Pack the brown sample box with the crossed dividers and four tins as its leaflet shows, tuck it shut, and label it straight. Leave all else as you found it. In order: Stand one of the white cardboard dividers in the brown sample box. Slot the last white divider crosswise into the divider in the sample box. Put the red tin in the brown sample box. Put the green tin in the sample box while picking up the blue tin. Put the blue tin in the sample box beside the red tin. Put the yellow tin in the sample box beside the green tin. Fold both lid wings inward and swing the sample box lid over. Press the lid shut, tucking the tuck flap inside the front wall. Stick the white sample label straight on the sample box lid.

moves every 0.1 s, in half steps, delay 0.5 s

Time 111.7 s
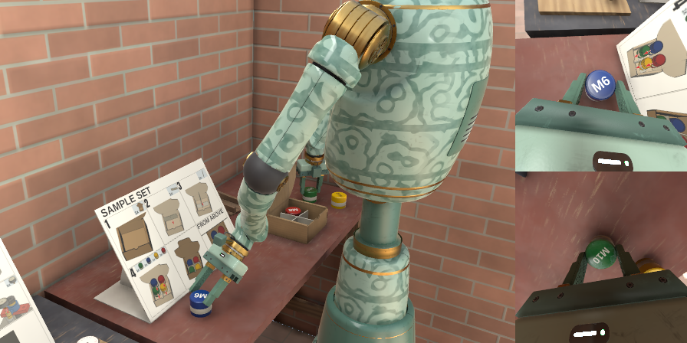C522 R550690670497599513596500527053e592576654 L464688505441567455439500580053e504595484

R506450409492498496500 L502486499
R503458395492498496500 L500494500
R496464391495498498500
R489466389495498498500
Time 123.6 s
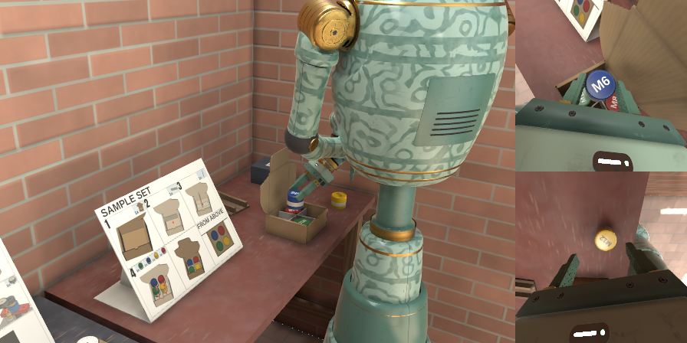C522 R574673659501600503596500473085e633580643 L530666611428567481474500597053e529603567

L480508502500514500500
L460518504502530501500
R500500500 L449522507502538501500
L453524505500534500500
L471528501498520499500
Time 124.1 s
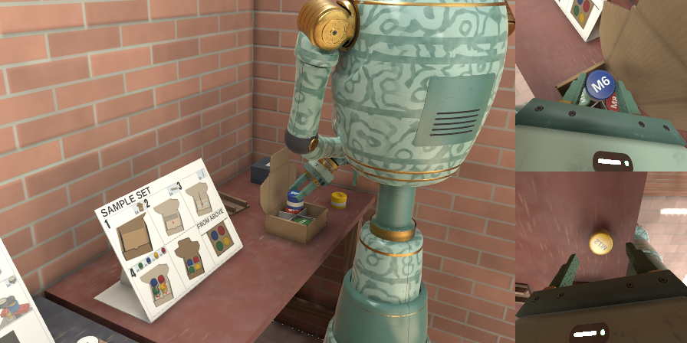C522 R576676659501600504596500473085e635582641 L530666611428567481474500597053e529603567

L490530501498508499500
L502530501
L505532499500498500500
L522530499500486500500
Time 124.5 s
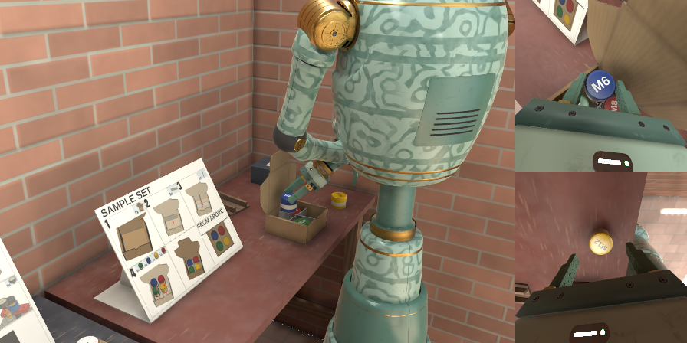C522 R576676659501600504596500473085e635582641 L523669612425566494492499600053e520602567

L538526499501474498500
L532516498501468498500
L514510497500468500500
L491510495500478500500
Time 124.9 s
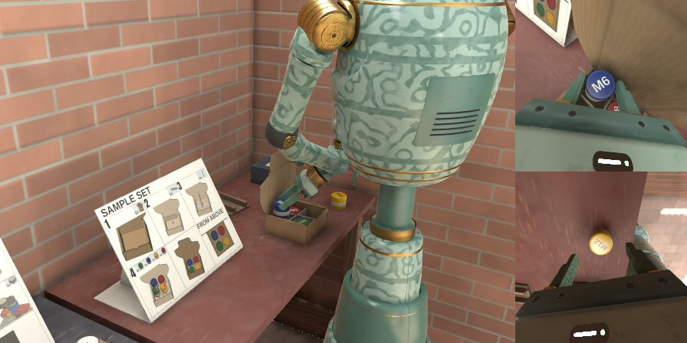C522 R576676659501600504596500473085e635582641 L520675612425566501501500600053e517600569

L478514494
L481520493
L492520498
L502518501
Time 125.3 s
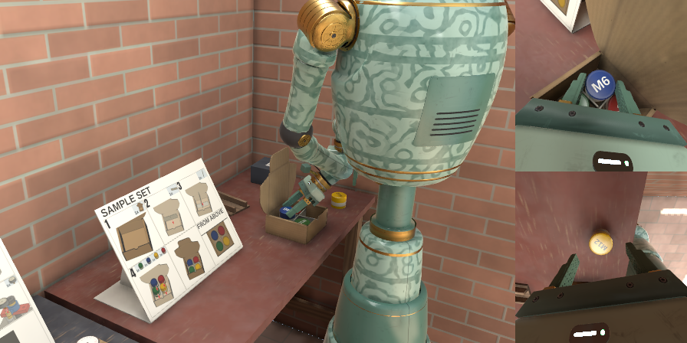C522 R576676659501600504596500473085e635582641 L525681612426566489485500599053e527601574

L503514502
L501508498
L501504498
hold
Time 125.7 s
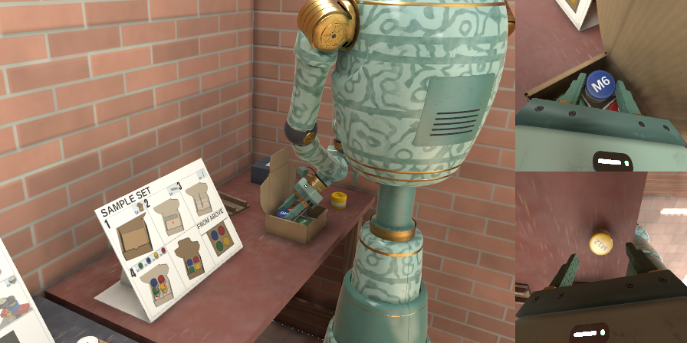C522 R576676659501600504596500473085e635582641 L522684611427566482476500597053e530600576

hold
L500498500500500500500
hold
hold
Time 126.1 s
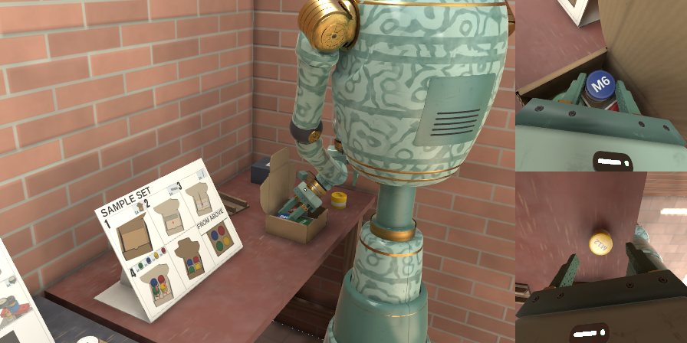C522 R576676659501600504596500473085e635582641 L522687611427566482476499597053e533599578

R500498500
hold
R500502500500500500494 L500500500500500500514
R500508500 L500500500500500500503
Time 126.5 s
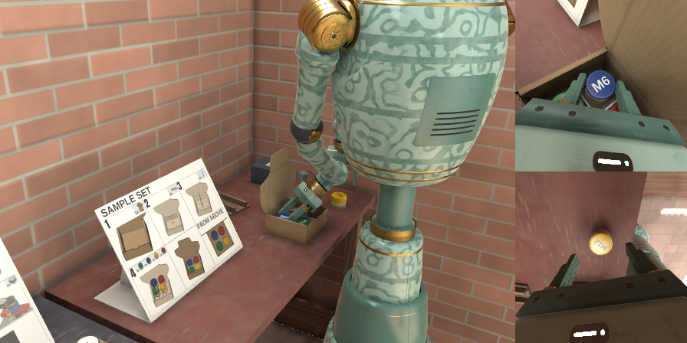C522 R576676659501600504596500473085e635582641 L522687611427566482476499597053e534599579

R501518498500500500488
R499532497
R499542497500500500497 L500496500
R498546496 L501484498499500497500
R499542497 L502466497
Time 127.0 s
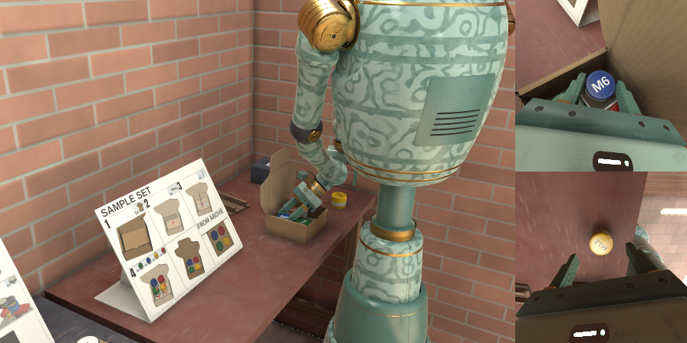C522 R576676659501600504596500473085e634582641 L521687611427566482476499597055e533599579

R499532497 L502442497
R498520499500500500460 L501432498499502502500
R500508500500500500460 L498450499497510501500
R503504499500500500490 L497476501495516501497
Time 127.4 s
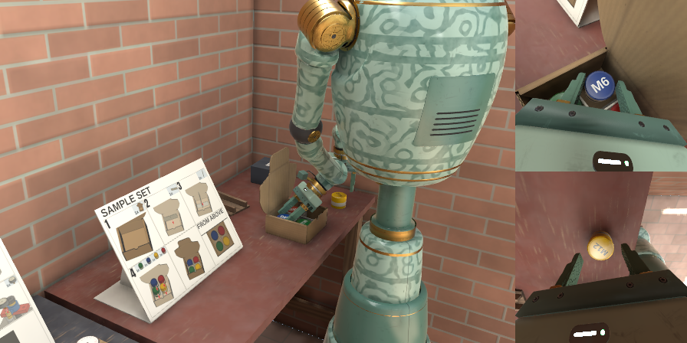C522 R576683659501600503596500473070e630584637 L522687612427566482476500597056e533599578

R503504499500500500490 L498488499493524500500
R503504499500500500490 L500488500492528498493
L498486499493534496500
L498484499492538493500
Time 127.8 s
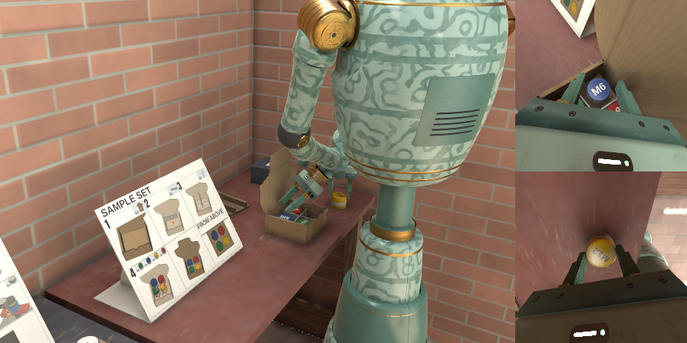C522 R575689659501600503596500473053e623586631 L522675611428567483478500597056e525601572

R501502498 L500484500493538491500e450486491
R500500500 L502484501493538491500e448482497
R500490500 L502482501495538492500
R499474497 L500480500495538492500
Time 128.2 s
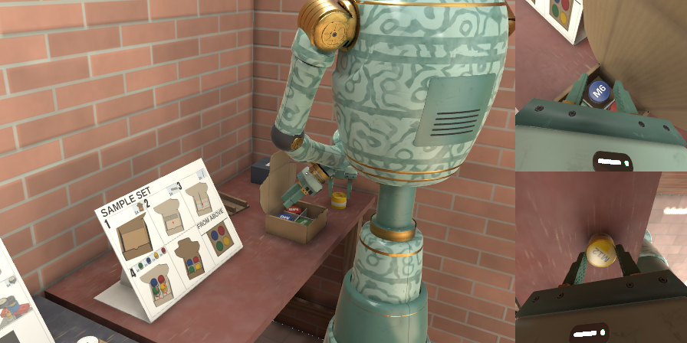C522 R575689659501600503596500473053e623586631 L522672611427568493496506600047e520601568

R498450487 L500478500495538492500
R495432469 L502476501497538493500
R491428446500498500500 L504476500498538492500
R488430423e537484527 L504474500498538492500
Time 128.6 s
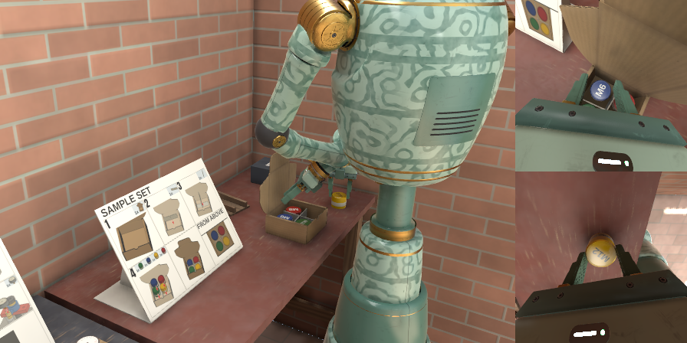C522 R575689658501600503596500473053e622586631 L522669611431572510524510597047e510599565

R484434409 L503470499500538493500
R484438406498498499500 L504466498501538494500
R484442406 L504464498503538495500
R486446415498498499500 L505460499502540497500e453456505
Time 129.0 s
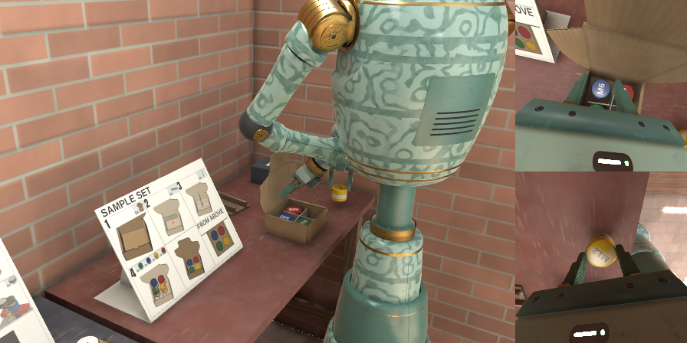C522 R574678654501600504596500473053e632584638 L523664611440576526551510586047e499594564

R489460436 L507456497504540498500e456454504
R494474459498498499500 L508454495505538496500
R496486479 L508452495507538497500
L509446493507538500500
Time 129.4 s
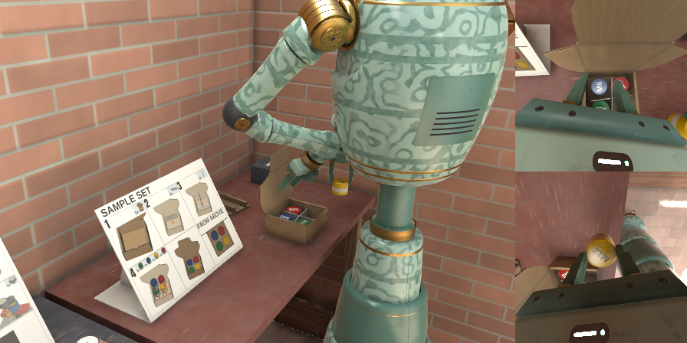C522 R572665636500600504597501475053e638582642 L524658610454579541573507568047e488587564

L510442492509538501500
L511444493510536499500
L510450492510530499500
L506462494509522501500e479466492
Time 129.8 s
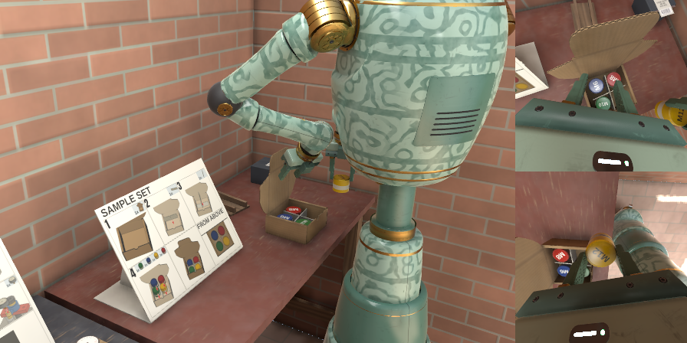C522 R570657624501600503597500476053e636582641 L525649610470578555589503545047e479577564

L504478498504514500500e488478497
L503490499e496490500
hold
hold
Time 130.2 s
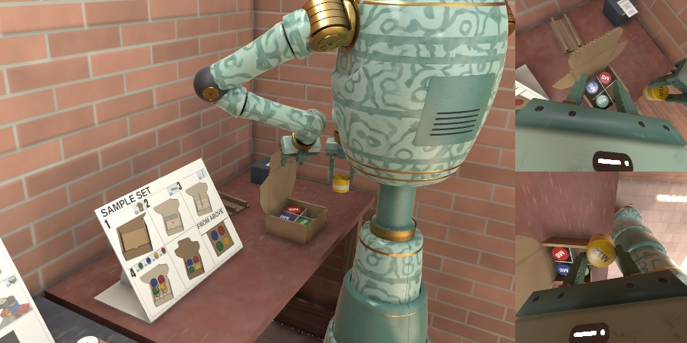C522 R570657624501600503597500476053e636582641 L527638608484575564598502522047e471567561

hold
B497502505
B490505518
B480509534
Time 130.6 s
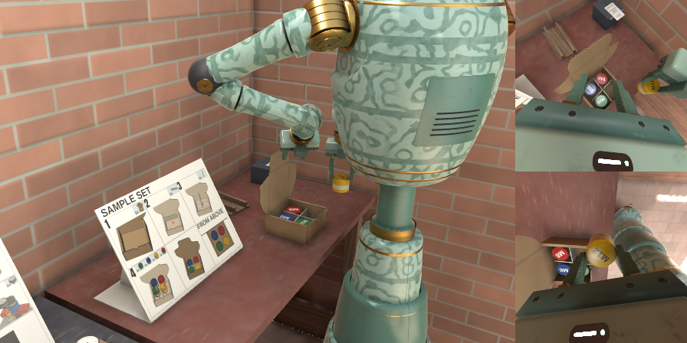C522 R570657624501600503597500476053e636582642 L528633607492573568599501511047e468562559

B471512549
R498496492503500499500 B465515561
B460516568
B458517571
B460517569
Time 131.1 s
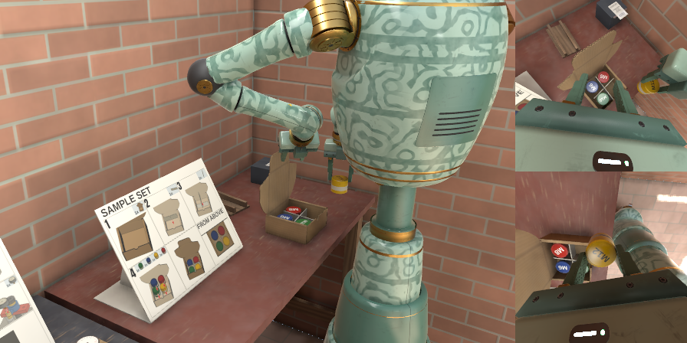C522 R567657621501600502598500479053e634582640 L526633603489573568599501514047e467562555

R503498500 B463515563
B468513555
B476511541
R502500503498500501500 B486507525
